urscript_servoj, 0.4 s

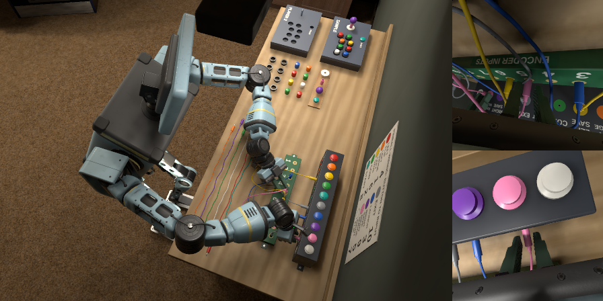R joints 122 21 -104 65 -97 65 -131, 707 -153 64, 38 0 -92, 0 -100 -1, 20. L joints 107 29 -96 104 -149 52 67, 614 26 48, 70 -37 -61, 48 88 2, 20. Torso joints 400. Base. Camera 612 -593 1396, -18 45 -87, 93 36 -1
servoj([2.1282, 0.3598, -1.8120, 1.1408, -1.7002, 1.1339, -2.2923]) # right
rq_move(209) # right
servoj([1.8716, 0.5116, -1.6750, 1.8103, -2.6026, 0.9084, 1.1675]) # left
rq_move(209) # left
set_torso([0.400])
set_base([0.000, 0.000, 0.0000])

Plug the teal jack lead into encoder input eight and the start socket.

servoj([2.2411, 0.4267, -1.8499, 1.3476, -1.7210, 1.2287, -2.0447]) # right
servoj([1.9997, 0.6452, -1.7019, 2.0193, -2.4355, 0.9781, 1.0896]) # left
set_torso([0.403])
set_base([0.000, 0.000, 0.0001])
